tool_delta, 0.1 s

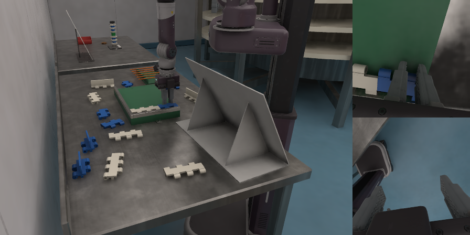R 215 144 1644, 0 100 0, 22 0 98, 94. L -37 474 1112, 0 100 -1, 93 0 37, 18. Base. Camera 520, 0 44 90, 100 0 0

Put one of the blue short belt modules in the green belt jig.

R500500500 L500500500500500500510 B500500500
